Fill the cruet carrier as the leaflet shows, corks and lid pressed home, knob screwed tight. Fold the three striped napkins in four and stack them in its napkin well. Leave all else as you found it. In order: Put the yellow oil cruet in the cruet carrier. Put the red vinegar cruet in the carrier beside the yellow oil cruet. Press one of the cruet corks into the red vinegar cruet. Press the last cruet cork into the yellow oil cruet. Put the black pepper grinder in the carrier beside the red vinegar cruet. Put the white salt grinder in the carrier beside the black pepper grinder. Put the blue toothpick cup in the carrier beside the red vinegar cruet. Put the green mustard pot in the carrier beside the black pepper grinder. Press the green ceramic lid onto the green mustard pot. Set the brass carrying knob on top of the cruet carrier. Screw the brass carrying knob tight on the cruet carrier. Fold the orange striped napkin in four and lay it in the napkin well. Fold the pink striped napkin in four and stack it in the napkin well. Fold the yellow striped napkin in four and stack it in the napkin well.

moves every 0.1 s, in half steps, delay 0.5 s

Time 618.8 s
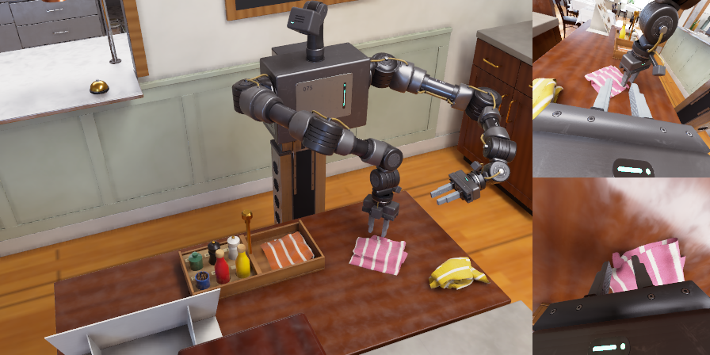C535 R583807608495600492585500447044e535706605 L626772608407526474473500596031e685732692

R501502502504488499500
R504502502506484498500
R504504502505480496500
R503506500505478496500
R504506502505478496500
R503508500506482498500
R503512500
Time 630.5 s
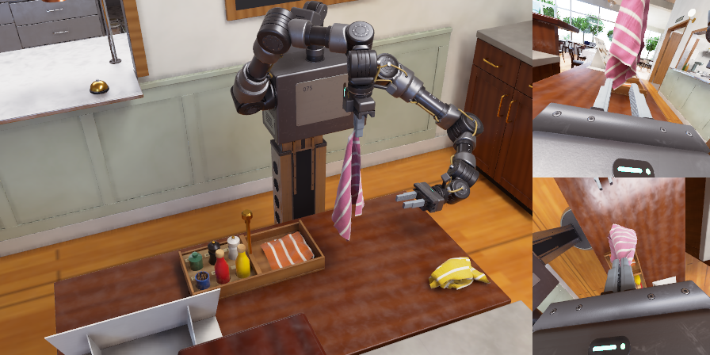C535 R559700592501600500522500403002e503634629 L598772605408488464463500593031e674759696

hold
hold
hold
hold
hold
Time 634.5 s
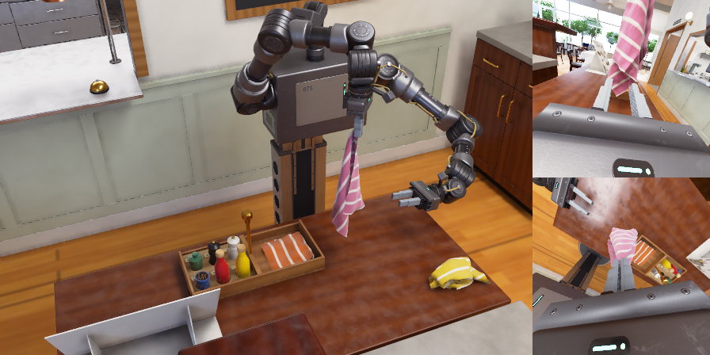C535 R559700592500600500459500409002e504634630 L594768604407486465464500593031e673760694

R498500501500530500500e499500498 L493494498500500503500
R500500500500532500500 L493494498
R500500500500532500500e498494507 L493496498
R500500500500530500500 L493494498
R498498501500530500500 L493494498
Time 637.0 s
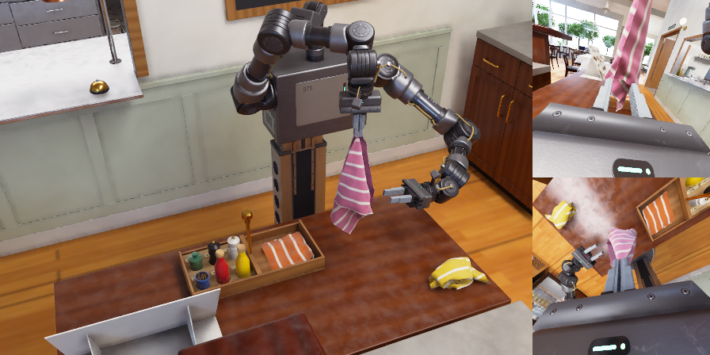C535 R559700592500600500400500501002e503634629 L586763602407483467467500594031e670762689

hold
hold
hold
hold
hold
hold
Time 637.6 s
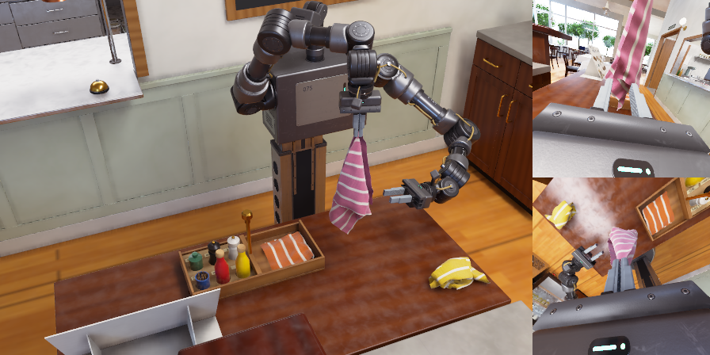C535 R559700592500600500400500501002e503634629 L586763602407483467467500594031e670762689

hold
hold
hold
hold
R500500500500496500500 L497498500
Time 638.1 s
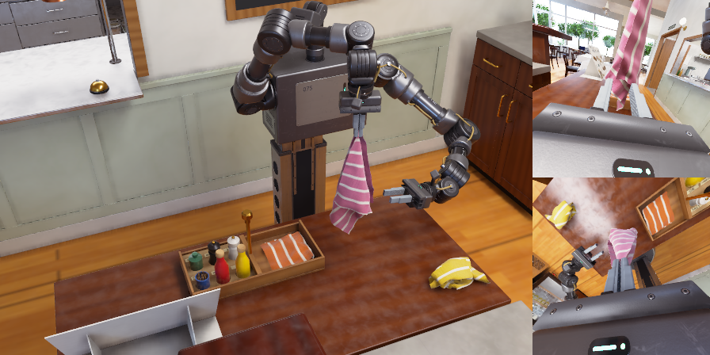C535 R559699592500600500400500501002e503634629 L586763602407483467467500594031e670762689

R500500500500492500500 L496498501
R500500500500486500500 L493500504500502500500
R500498500500482500500 L492500506
R500498500500478500500 L489500509500502500500
R498500501500476500500 L489500509500502500500
R498500501500476500500 L489500509500504500500
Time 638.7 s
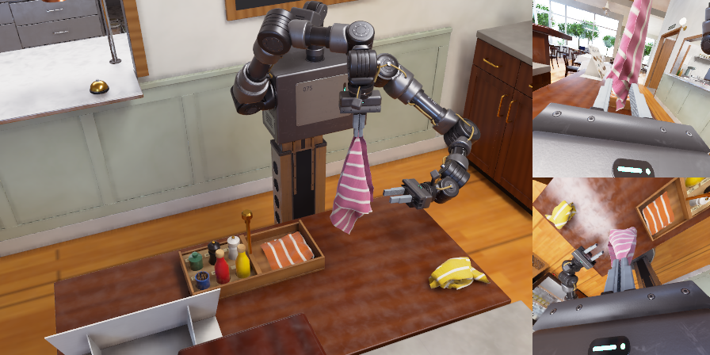C535 R559700592500600500400500499002e504634629 L586763602407483467467500594031e669762689

R500500500500476500500 L488500508
R500500500500476500500 L488500508
R500500500500474500500 L488500508500502500500
R498498501500474500500 L489500509500504500500
R500498500500474500500 L488500508
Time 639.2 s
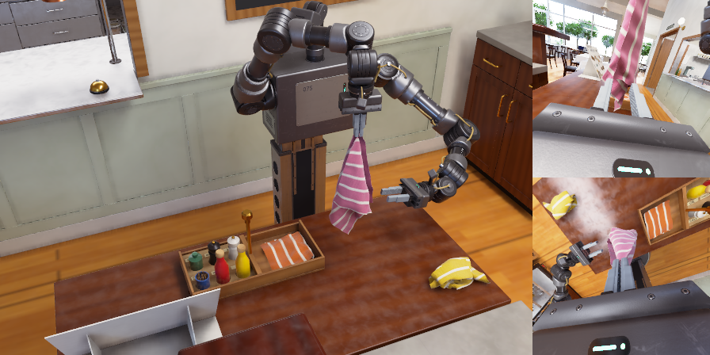C535 R559700592500600500401500483002e503633630 L584763603407483469468500595031e669762689

R500500500500476500500 L488500508
R500500500500476500500 L488500508500502500500
R498500501500476500500 L491502508500504500500
R498500501500476500500 L491502508
R500500500500476500500 L491500508
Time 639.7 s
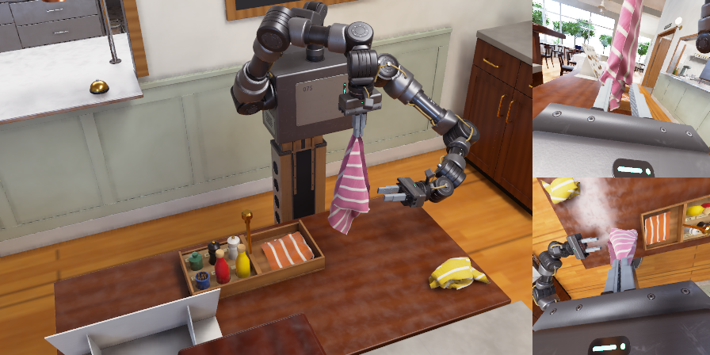C535 R559699592500600500407500463002e503632631 L581763605406483471471500596031e669763689

R499498498500476500500 L488500508500502500500
R500498500500474500500 L488500508500504500500
R500500500500474500500 L488500508
R500500500500474500500 L489500509
R498500501500476500500 L489500509500502500500
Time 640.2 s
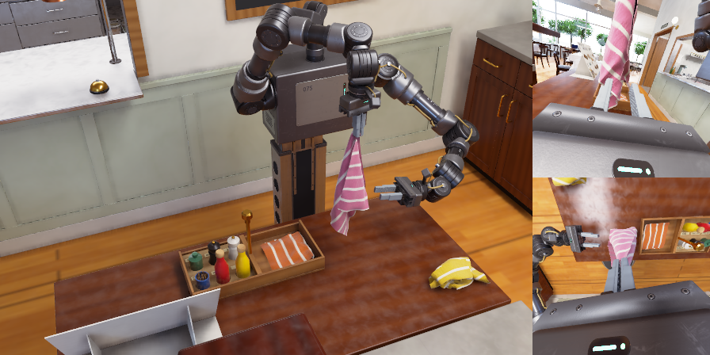C535 R559700592500600500417500445002e503632632 L579763607405482473473500596031e668763689

R498500501500476500500 L491500508500504500500
R500500500500478500500 L490498506
R500500500500484500500 L491500505
R500500500499488498500
hold
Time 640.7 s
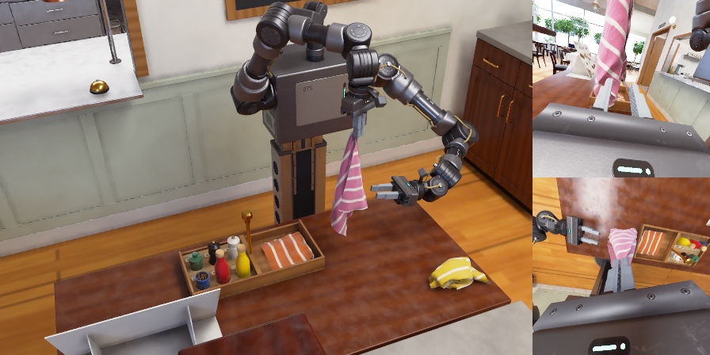C535 R559699592500600500430500428002e503631634 L576763609405482475474500597031e668764689

hold
hold
hold
hold
hold
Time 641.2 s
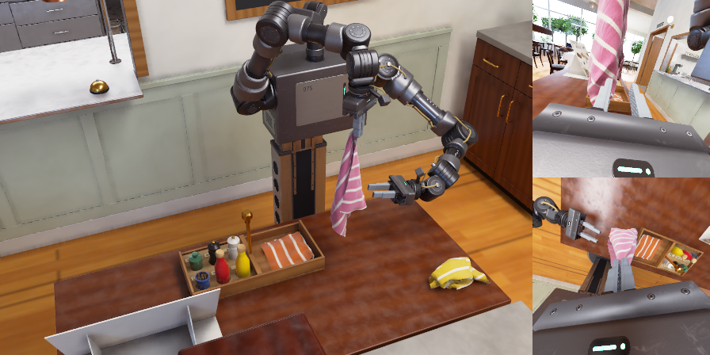C535 R559700592500600500441500419002e503630634 L575763610404482476476500597031e668764688

hold
L498498501499502498494
hold
L500500500500500500500
L500502500500500500496
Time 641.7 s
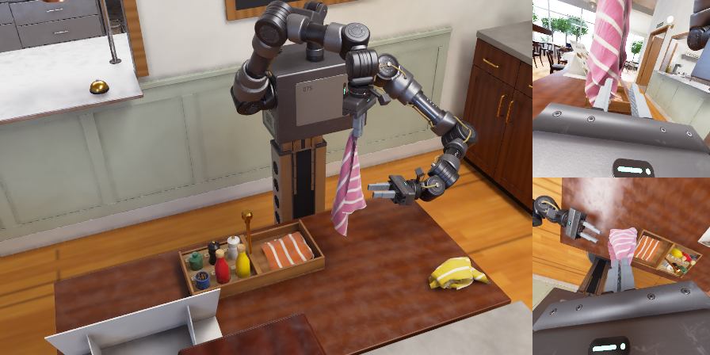C535 R559700592500600500441500419002e503630634 L575763610404482476476500597031e668764688

hold
L500498500500500500500
hold
hold
hold
hold
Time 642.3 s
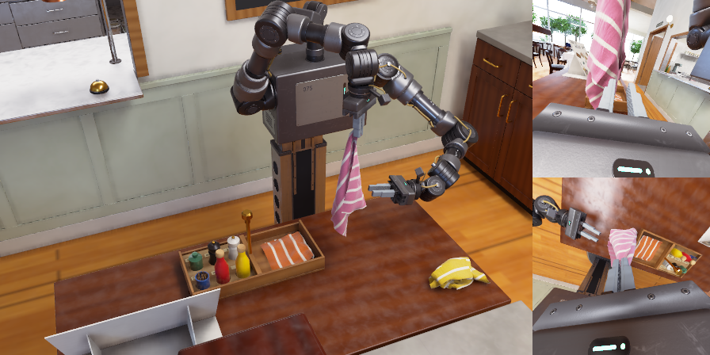C535 R559700592500600500441500419002e503630634 L575763610404483477477501597021e668763688

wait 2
L494500500
L490500498
L482498494
L474498491
L470498489
L467498489
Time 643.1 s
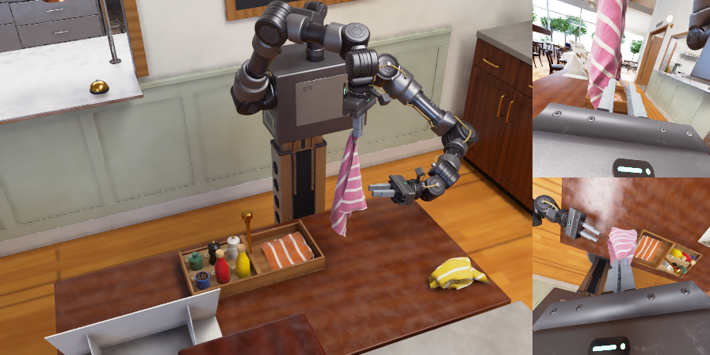C535 R559700592500600500441500419002e503630634 L575763610404483477477500597021e668764688

L470496489
L471496491
L474496494
L475496495e490500485
L476496494e491498487
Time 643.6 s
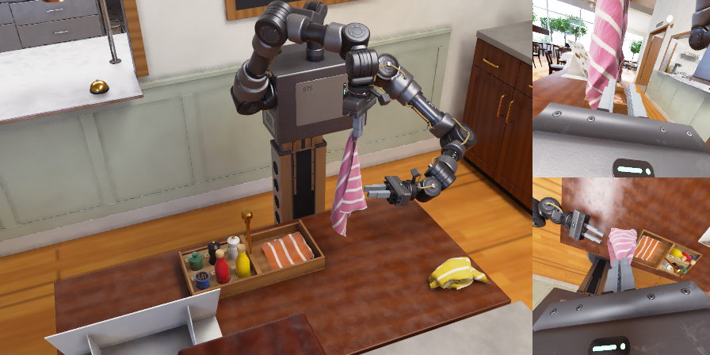C535 R559700592500600500441500419002e503630634 L569763609404483477477500597021e664765684

L479496494
L483498496
L487500498
L494500500
hold
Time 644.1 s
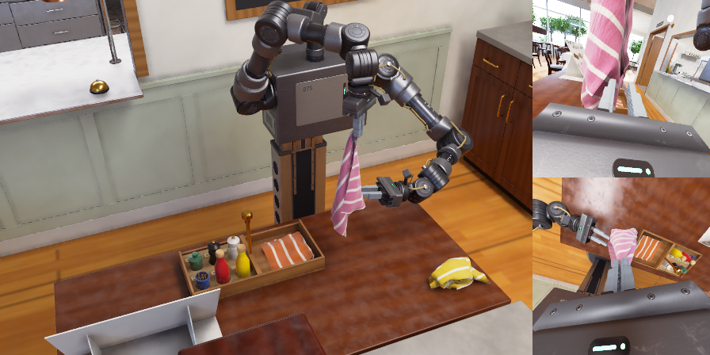C535 R559700592500600500441500419002e503630634 L563762607404483477477500597021e661766681

hold
hold
hold
hold
hold
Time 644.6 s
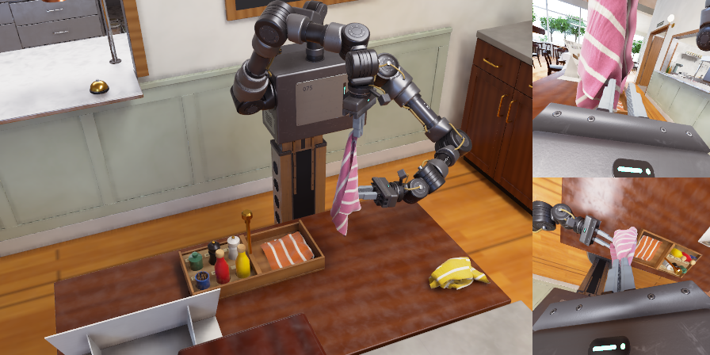C535 R559700592500600500441500419002e502630634 L560761606404483477477500597021e660766679

hold
hold
hold
hold
hold
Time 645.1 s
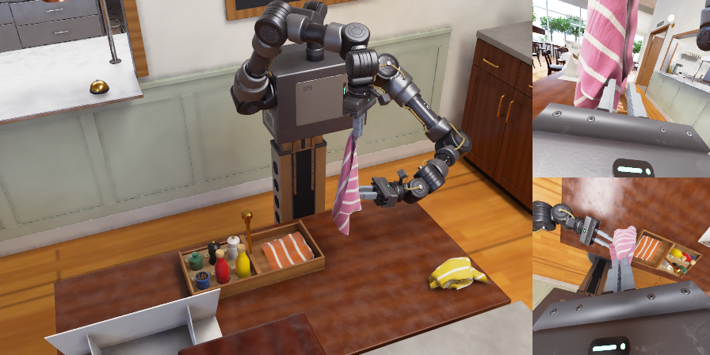C535 R559700592500600500441500419002e502630634 L560761606404483477477500597021e660766679

hold
hold
hold
L497500500
L494500500
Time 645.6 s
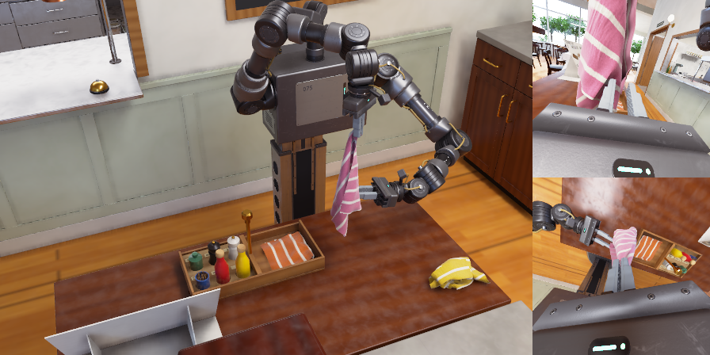C535 R559700592500600500441500419002e502630634 L560761606404483477477500597021e660766679

L492500499
L489500499
L487500500
L486500502
L490500501
L492500499
hold
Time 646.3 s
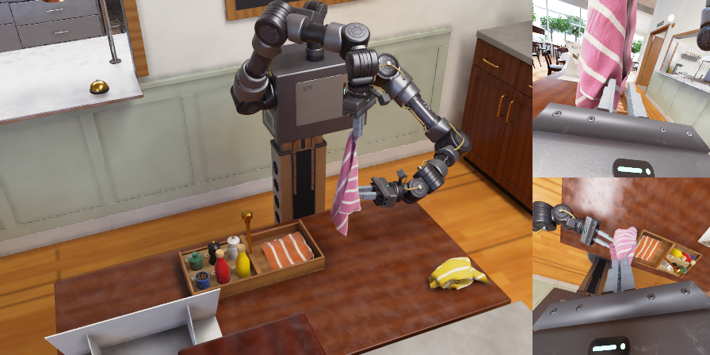C535 R559700592500600500441500419002e502630634 L559762606404483477477500597021e659767679

hold
hold
hold
hold
hold
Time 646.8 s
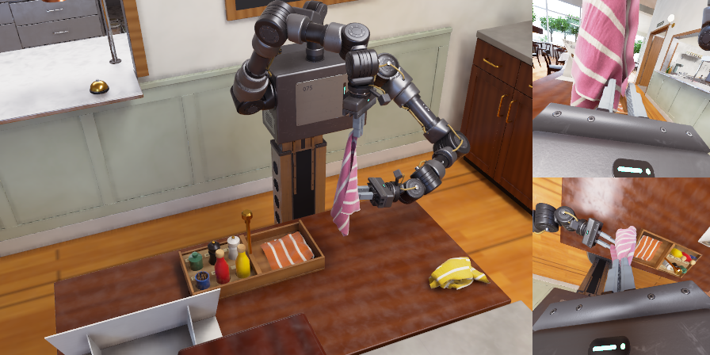C535 R559700592500600500441500419002e502630634 L556762606404483477477500597021e658767678

hold
hold
hold
hold
hold
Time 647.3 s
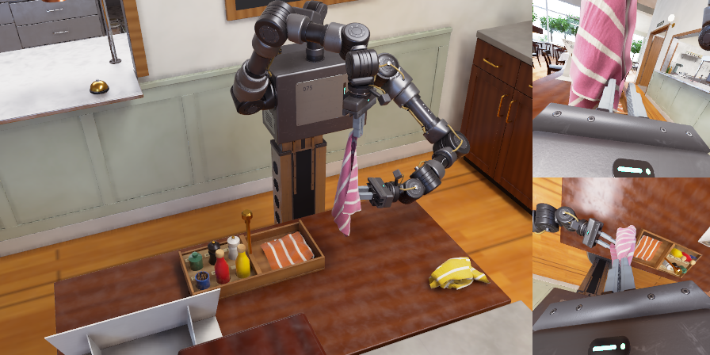C535 R559700592500600500441500419002e502630634 L556762606404483477477500597021e658767678

hold
L500500500500500500497
hold
L500500500500500500497
L500500500500500500497
L500500500500500500497
L498500501500500500497
L498500501500500500497
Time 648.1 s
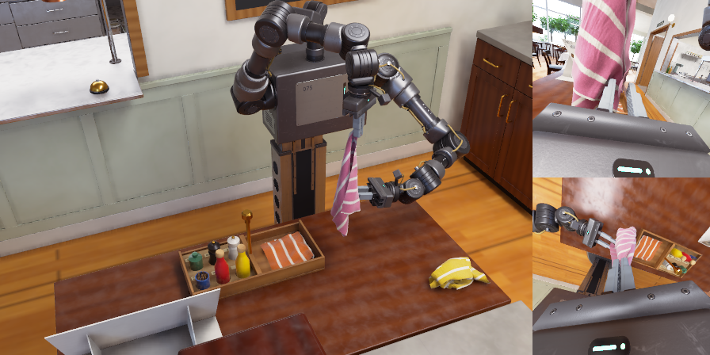C535 R559700592500600500441500419002e502630634 L556762606404483477477500597020e658767678

L498500501500500500497
L500500500500500500497
hold
L500500500500500500497
hold
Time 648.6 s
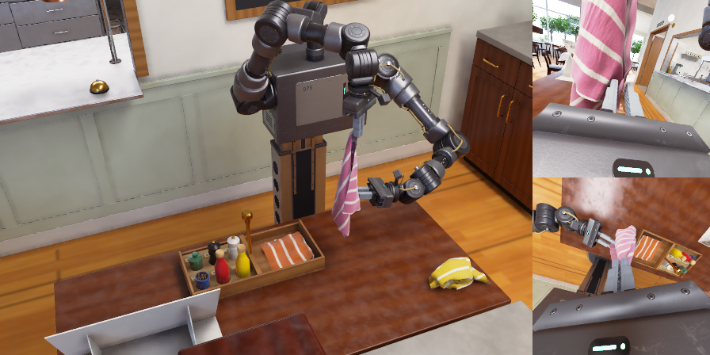C535 R559700592500600500441500419002e502630634 L556762606404483477477500597012e658768678

hold
hold
hold
hold
hold
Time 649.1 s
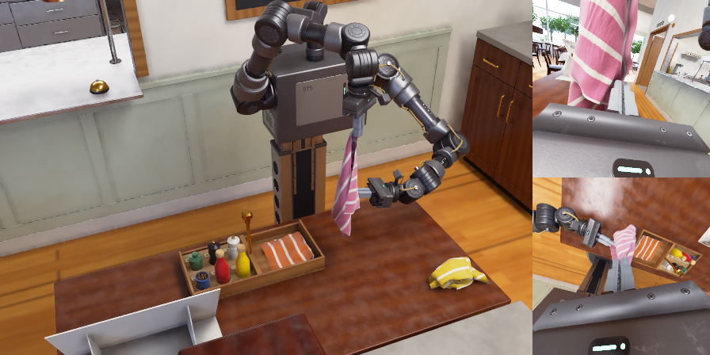C535 R559700592500600500441500419002e502630634 L556762606404483477477500597002e658768678

R500498500500504500500 L504500499
R500498500501508502500 L510500499500500497500
R499500498501516502500 L520498499500498494500
R500502497500522500500 L527498498504498492500
R502502496500528500500 L533496496504496492500
R502500496500528500500 L533494496502498490500
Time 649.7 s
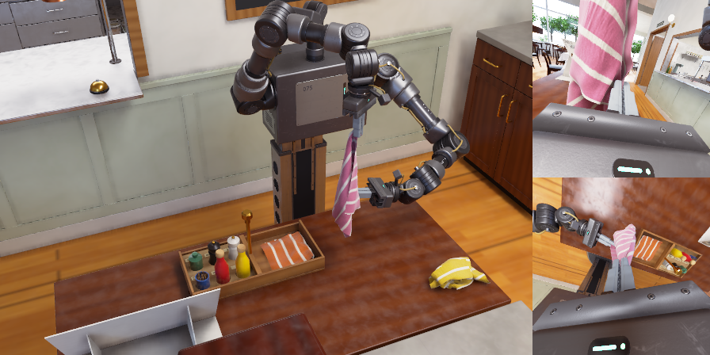C535 R559699592500600500441500419002e503630634 L556762606404483477477500597002e658767678

R499502496500530500500 L535494494502498490500
R500502494500528500500 L537492495502498490500
R499502493500528500500 L537494495502496490500
R502502493500528500500 L537492495502496490500
R500502494498530501500 L537492495504498492500
